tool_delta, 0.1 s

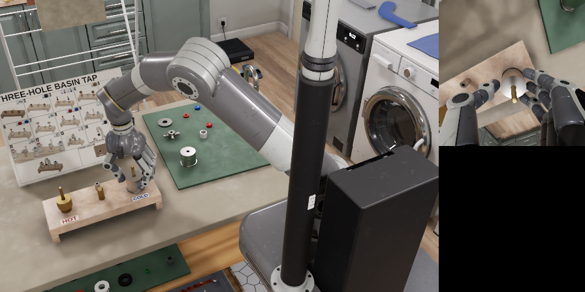R -275 946 1083, 3 100 1, 100 -3 -9, 53, tips 0 -37 176, 30 30 178, 0 40 179, -30 29 177. Base. Camera 1054, -1 61 79, 100 2 0

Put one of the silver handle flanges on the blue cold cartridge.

R500500500500500500499t500498500i500505500m500497499r500505500 B500500500
